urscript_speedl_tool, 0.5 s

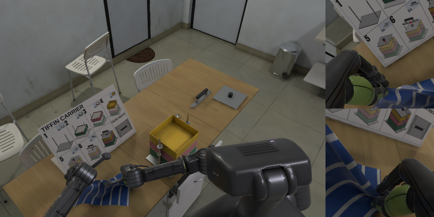R -154 1028 576, -7 100 -2, -32 0 95, 0, tips 14 36 125, 19 50 125, 4 51 125, -13 47 122, -27 49 109. L -304 911 517, 5 100 4, 74 -1 -67, 0, tips 15 -40 125, 22 -53 126, 4 -51 125, -12 -47 121, -28 -49 109. Base. Camera 1058, 1 69 72, 100 -1 0

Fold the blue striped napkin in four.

speedl(in_tool([-0.020, 0.084, -0.072, 0.02, -0.02, -0.56]), a=5) # right
rq_move(255) # right
set_thumb([0.000, 0.000, 0.000]) # right
set_index([0.000, 0.000, 0.000]) # right
set_middle([0.000, 0.000, 0.000]) # right
set_ring([0.000, 0.000, 0.000]) # right
set_little([0.000, 0.000, 0.000]) # right
speedl(in_tool([0.000, -0.001, 0.000, 0.00, 0.00, 0.00]), a=5) # left
rq_move(255) # left
set_thumb([0.000, 0.000, 0.000]) # left
set_index([0.000, 0.000, 0.000]) # left
set_middle([0.000, 0.000, 0.000]) # left
set_ring([0.000, 0.000, 0.000]) # left
set_little([0.000, 0.000, 0.000]) # left
set_base([0.000, 0.000, 0.000])
